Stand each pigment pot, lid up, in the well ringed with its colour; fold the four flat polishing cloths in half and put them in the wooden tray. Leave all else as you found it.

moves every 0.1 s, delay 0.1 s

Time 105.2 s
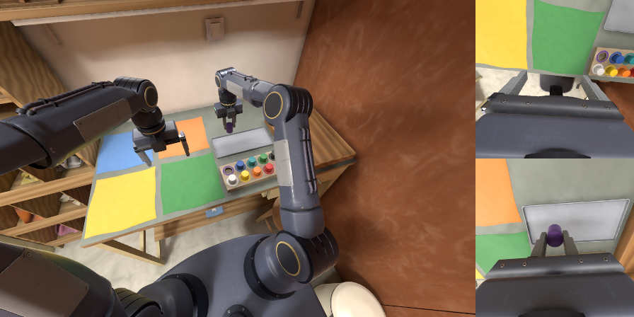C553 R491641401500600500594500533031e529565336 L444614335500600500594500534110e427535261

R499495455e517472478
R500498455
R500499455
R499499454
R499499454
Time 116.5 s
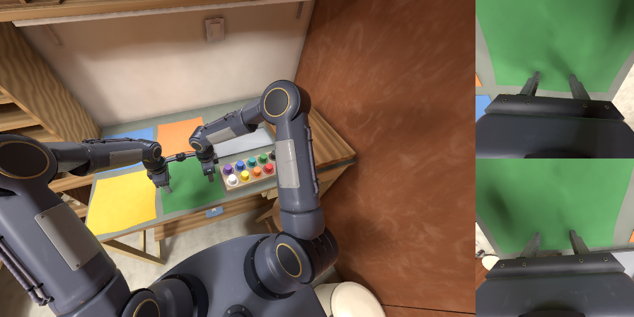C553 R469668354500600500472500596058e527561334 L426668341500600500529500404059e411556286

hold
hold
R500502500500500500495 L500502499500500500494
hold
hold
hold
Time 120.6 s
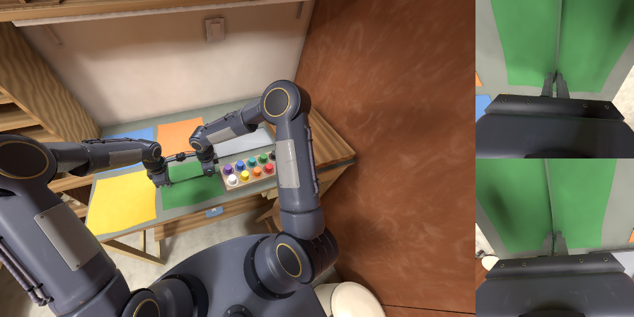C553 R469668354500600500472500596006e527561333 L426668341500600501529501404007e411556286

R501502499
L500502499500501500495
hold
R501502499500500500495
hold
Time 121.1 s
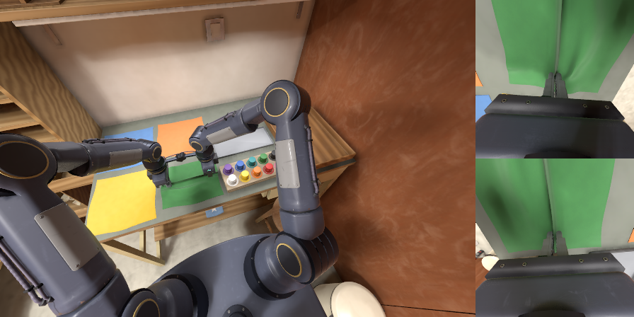C553 R469668354500600500472500596006e527561334 L426668341500600501529501404002e411556286

hold
hold
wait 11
R502500498 L500500499
R502497498 L500497499
R501492498 L500492499
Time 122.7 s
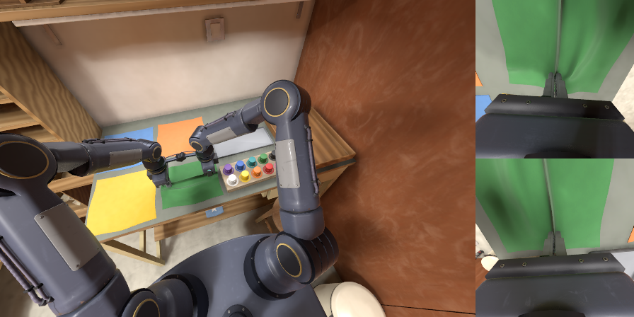C553 R469668354500600500472500596002e528561333 L426668340500600500529500404002e411555285

R501486499 L500487498
R500483499 L501484498
R500483500 L501483499
R501484500 L500483500
R501483500 L500483500
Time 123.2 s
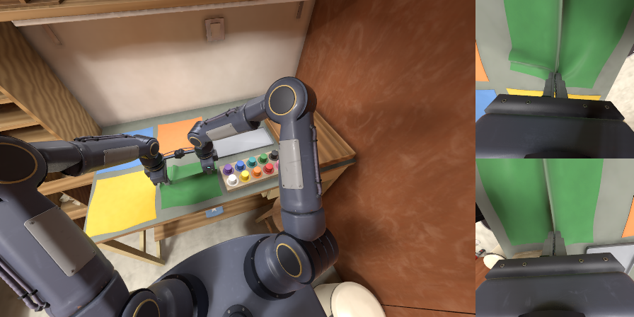C553 R469662353500600500472500596002e530558331 L426662340500600501528501404002e411553282

R501481499 L500481499
R500478499 L500478499
R501474499 L500474499
R501472499 L501471499
R501471500 L501470499
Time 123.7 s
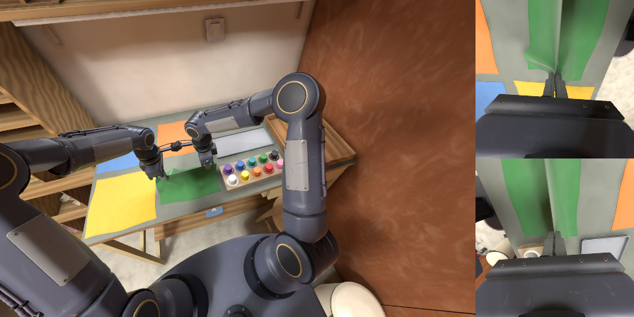C553 R469650353500600500472500596002e533553327 L426650340500600501528501404002e412548275

R500470499 L500470499
R500470499 L500471499
R501469500 L500470499
R501470499 L500469500
R501470499 L500470499
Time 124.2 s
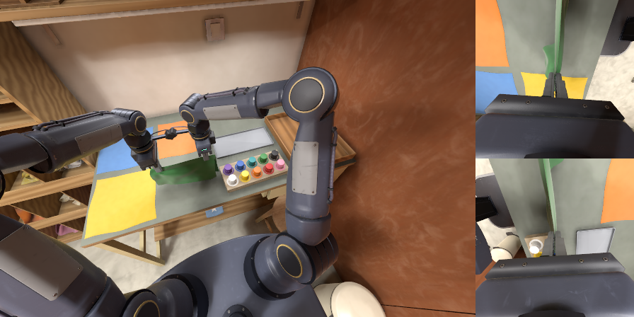C553 R469636354500600500472500596002e536549323 L426636340500600501528501404002e413544270

R501472499 L500472499
R501472500 L500473499
R501477499 L500477499
R501482499 L500482499
R500488499 L501488499
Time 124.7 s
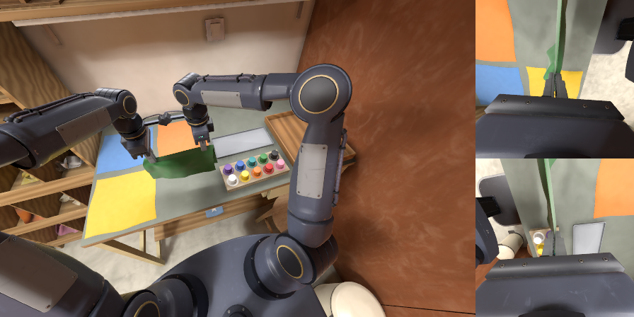C553 R469621353500600500472500596002e538546318 L426621340500600501528501404002e414541265

R500493500 L501492499
L500496499
R501498499
R501499499
hold
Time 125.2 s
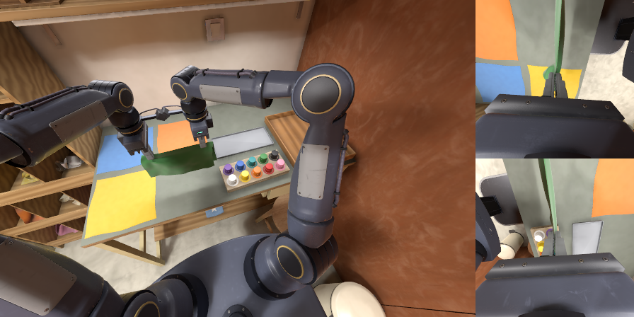C553 R469619354500600500472500596002e538546318 L426619340500600501528500404002e414541265

hold
hold
hold
hold
hold
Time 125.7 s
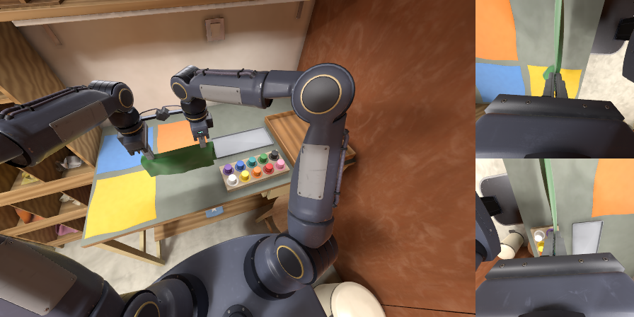C553 R469619354500600500472500596002e538546318 L426619340500600500528500404002e414541265

hold
hold
hold
hold
hold
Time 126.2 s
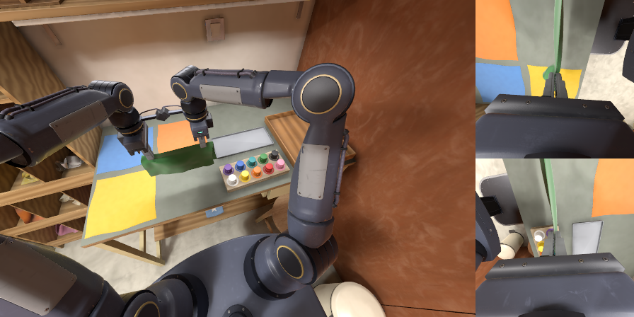C553 R469619354500600500472500596002e538546318 L426619340500600500528500404002e414541265

hold
hold
hold
hold
hold
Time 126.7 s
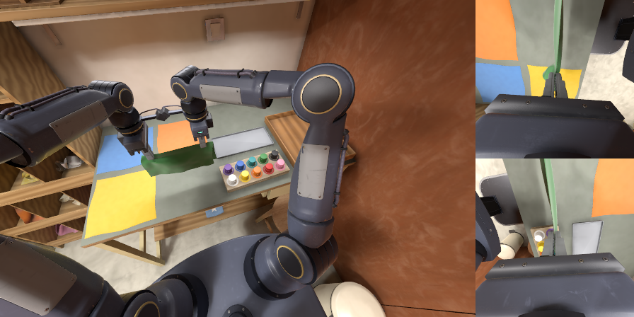C553 R469619354500600500472500596002e538546318 L426619340500600500528500404002e414541265

hold
hold
hold
hold
hold
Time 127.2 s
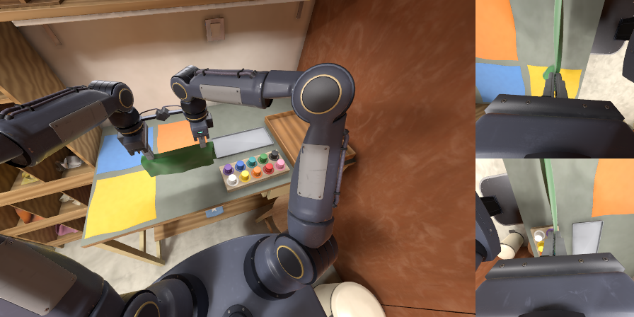C553 R469619354500600500472500596002e538546318 L426619340500600500528500404002e414541265

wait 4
B500500497
B500501489
B500503475
B501505461
B501507448
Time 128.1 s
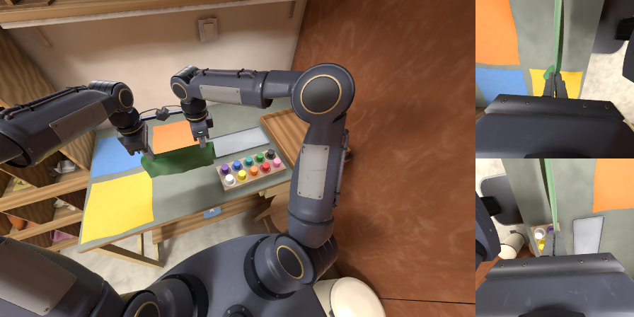C553 R469619354500600500472500596002e537546319 L426619340500600501528501404002e414541264

B501508438
B501509429
B502509424
B502509423
B502509424
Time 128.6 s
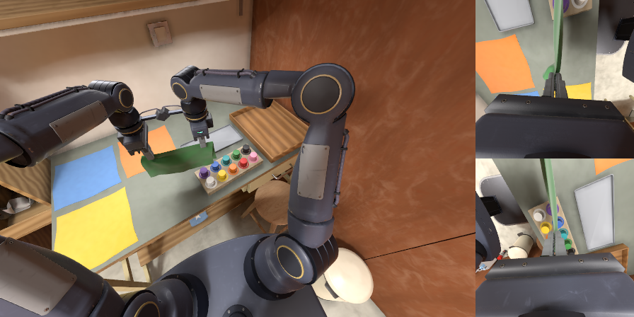C553 R469619354500600500472500596002e538546318 L426619340500600500528500404002e414541265

B501509425
B501509432
B501508440
B501506453
B501504466
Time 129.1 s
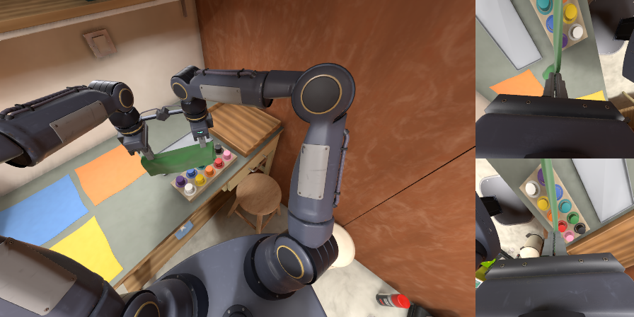C553 R469619354500600500472500596002e538546318 L426619340500600500528500404002e414541265

B501502480
B500501490
B501500489
B503499477
B505499462
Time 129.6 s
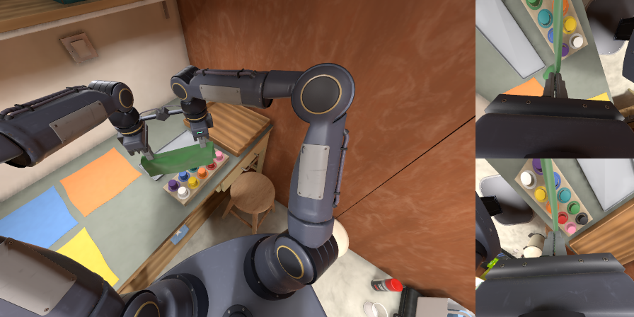C553 R469619354500600500472500596002e538546318 L426619340500600501529501404002e414541265

B506499448
B507499437
B507499429
L501499499 B508499424
B508498424
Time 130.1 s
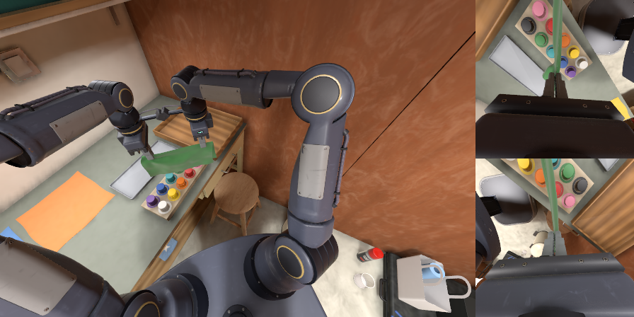C553 R469619354500600500472500596002e538546318 L426619340500600500528500404002e414541265

B509498423
B508498428
B508499432
B506499443
B505499455
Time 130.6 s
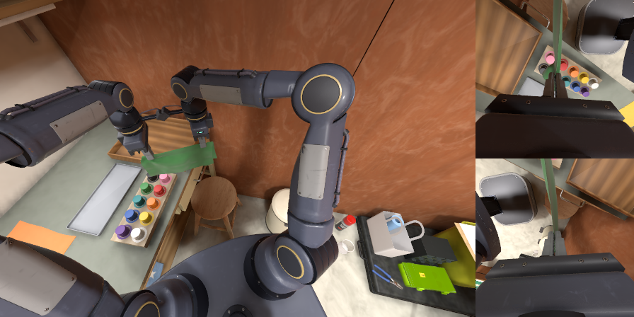C553 R469619353500600500472500596002e538546318 L426619340500600500528500404002e414541265

B503499467
B502500482
hold
hold
hold
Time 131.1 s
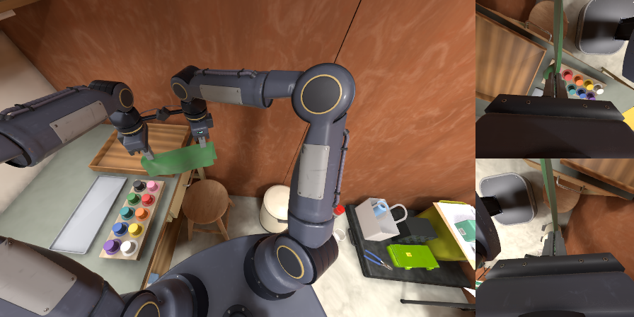C553 R469619354500600500472500596002e538546318 L426619340500600500528500404002e414541265

hold
hold
hold
hold
hold
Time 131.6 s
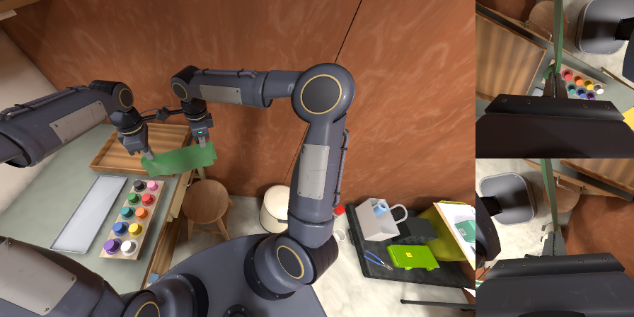C553 R469619354500600500472500596002e538546318 L426619340500600500529500404002e414541265

hold
hold
hold
hold
hold
hold
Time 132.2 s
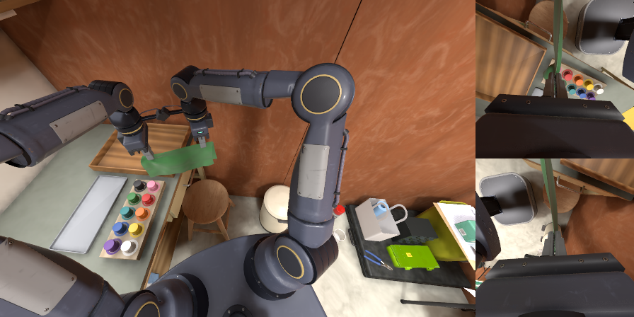C553 R469619354500600500472500596002e538546318 L426619340500600500528500404002e414541265

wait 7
R499499500 L499499500
R498499501501501500500 L498500502501501500500
R495500504502501500500 L495500506502501500500
R493501506503502500500 L492500509503502500500
R490501509503502500500 L489500512503502501500
R487500511504503501500 L487500515504503501500
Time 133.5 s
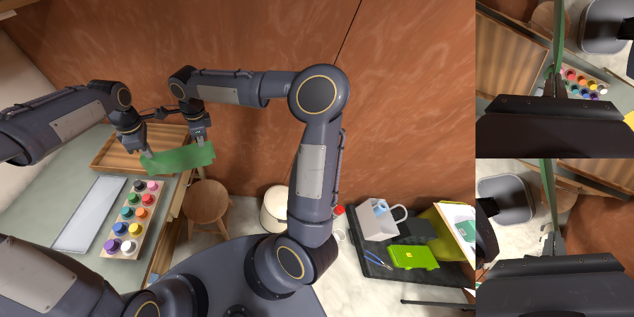C553 R467619356500600503474497596002e535547319 L424619343500600503527503404002e413542266

R484500513505504501500 L484501520505504501500
R482501515506504501500 L481501523507504501500
R479501518507505501500 L479501526507505501500
R478501520508505501500 L477501527508505501500
R477501520508505501500 L477501528508505501500
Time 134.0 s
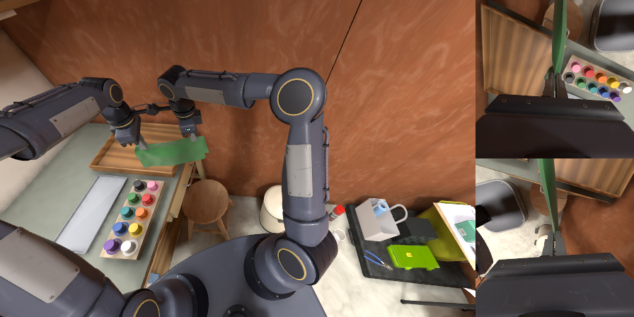C553 R458620363499599511480489597002e528549321 L415620354499599512521512403002e411545270

R477501519508505501500 L477501528508505501500
R477501520508505501500 L477500528508506501500
R477501520508506501500 L476501528508506501500
R478501520508506501500 L477501528508505501500
R478501520508505501500 L477501529508505501500
